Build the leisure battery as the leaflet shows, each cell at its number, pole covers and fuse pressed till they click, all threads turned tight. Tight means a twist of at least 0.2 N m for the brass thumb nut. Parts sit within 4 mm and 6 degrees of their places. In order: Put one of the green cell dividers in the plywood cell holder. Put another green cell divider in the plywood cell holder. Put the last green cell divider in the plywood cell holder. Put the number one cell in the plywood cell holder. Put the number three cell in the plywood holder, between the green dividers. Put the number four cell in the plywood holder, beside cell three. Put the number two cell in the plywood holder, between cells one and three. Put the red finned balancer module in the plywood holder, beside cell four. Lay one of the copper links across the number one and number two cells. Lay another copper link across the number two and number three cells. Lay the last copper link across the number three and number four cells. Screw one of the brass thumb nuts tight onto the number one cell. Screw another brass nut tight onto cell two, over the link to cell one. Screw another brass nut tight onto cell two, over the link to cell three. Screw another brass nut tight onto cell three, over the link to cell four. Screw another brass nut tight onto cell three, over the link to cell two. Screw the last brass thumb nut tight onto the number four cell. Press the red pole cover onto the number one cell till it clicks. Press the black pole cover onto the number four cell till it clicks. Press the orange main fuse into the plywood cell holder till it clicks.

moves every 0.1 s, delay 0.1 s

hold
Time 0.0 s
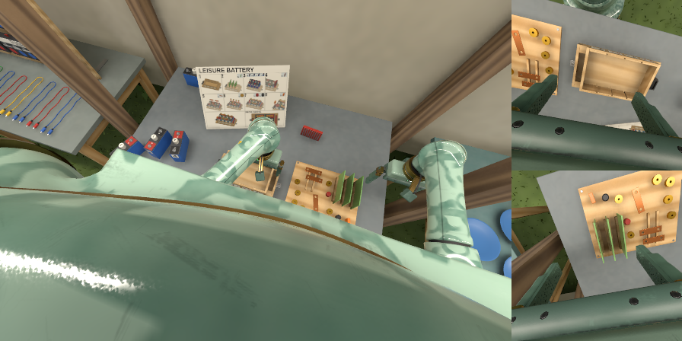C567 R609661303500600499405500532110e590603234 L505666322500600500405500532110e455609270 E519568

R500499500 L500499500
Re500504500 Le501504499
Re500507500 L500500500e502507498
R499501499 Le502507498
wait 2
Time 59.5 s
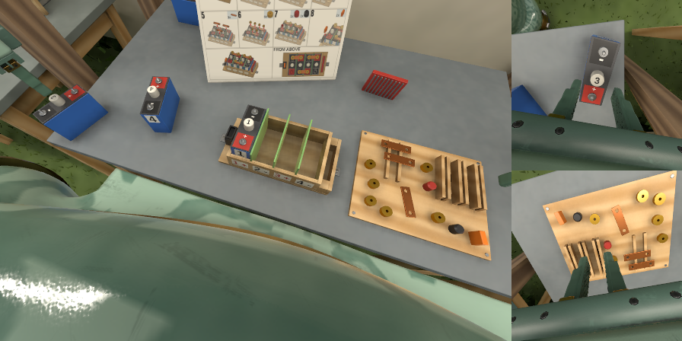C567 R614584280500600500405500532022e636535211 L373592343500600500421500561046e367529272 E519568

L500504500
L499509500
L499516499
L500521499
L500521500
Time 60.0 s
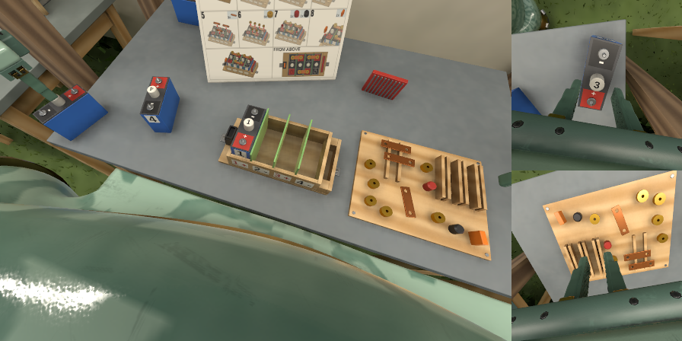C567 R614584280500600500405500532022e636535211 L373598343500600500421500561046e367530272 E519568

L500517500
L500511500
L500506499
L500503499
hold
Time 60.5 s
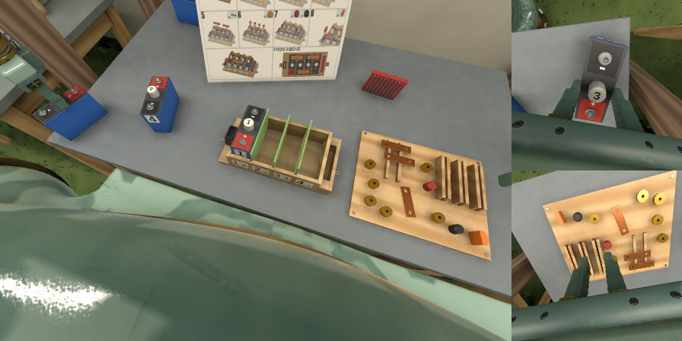C567 R614584280500600500405500532022e636535211 L373605343500600500421500561046e367530274 E519568

hold
L500499500500500500460
L500499500500500500460
L500499500500500500466
hold
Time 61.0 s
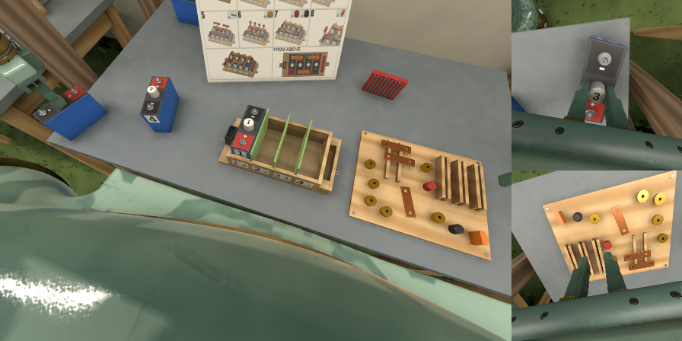C567 R614584280500600500405500532022e636535211 L373605343500600500421500561023e367530274 E519568

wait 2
L500494499
L500488499
L503475500501502500500e499500495
L508464499501504500500e498501492
L518456497501509500500
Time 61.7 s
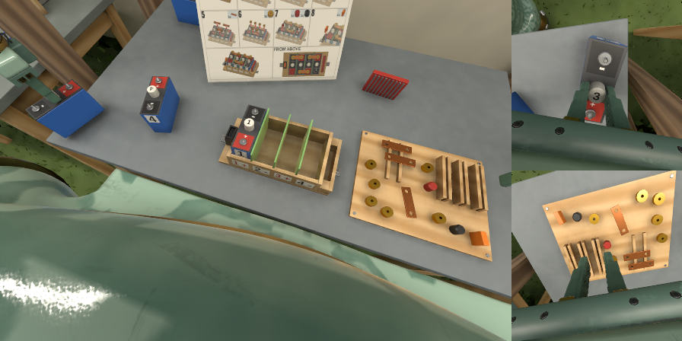C567 R614584280500600500405500532022e636535211 L373598342500600499422500563024e367530272 E519568

L529456496501515500500
L537460495501519500500
L542462495501522500500
L545464494501523499500
L547466494501524499500
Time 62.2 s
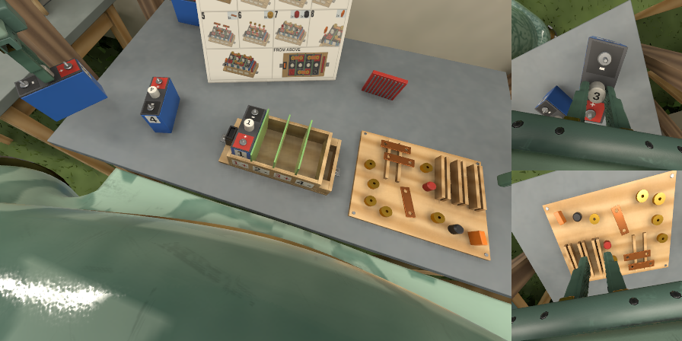C567 R614584280500600500405500532022e636535211 L391579340499600499446500584024e367529272 E519568

L548469494501525500500
L550472493501527500500
L552476492501527499500
L553480491500528499500
L554484491500529500500
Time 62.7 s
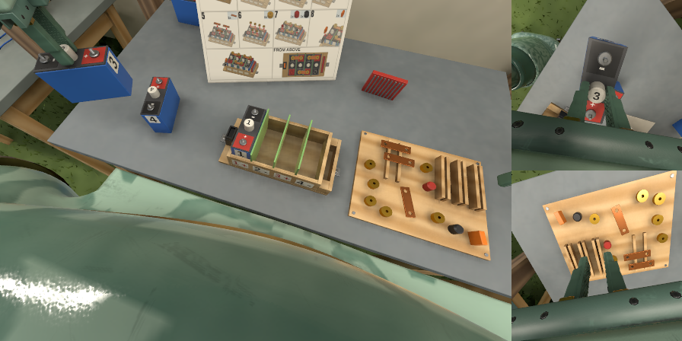C567 R614584280500600500405500532022e636535211 L416567337500600500490500600024e370530283 E519568

L555488491501529500500
L556490490501528499500
L555492489500529499500
L554493489500529500500e532495541
L554494489500529500500e534492539
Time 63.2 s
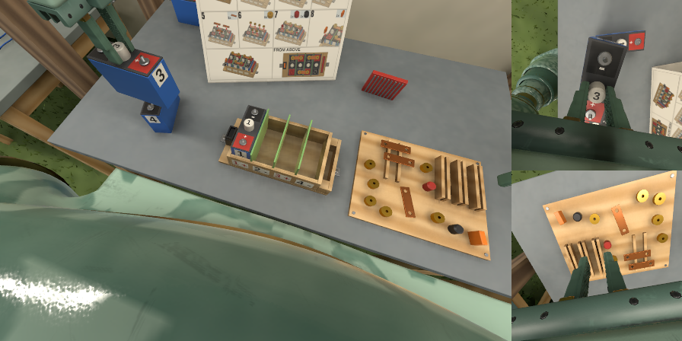C567 R614584280500600500405500532022e636535211 L445563332500600500543500590024e381532304 E519568

L554494489500528500500e537491537
L554496488500528500500e542491535
L554496487500529500500e545489532
L554496487500529500500e549491529
L554497487500528500500e552496526
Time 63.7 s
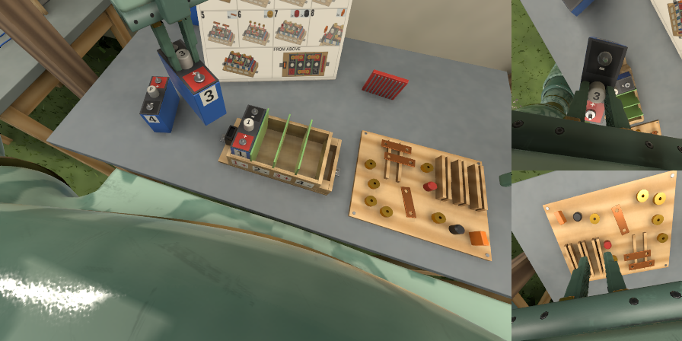C567 R614584280500600500405500532022e636535211 L474562326500600500583500556024e402528323 E519568

L554498487500528500500
L553499486499529500500e556502518
L553499486500529500500e556500513
L553500486500528500500e556502508
L552502486500527500500e555507504
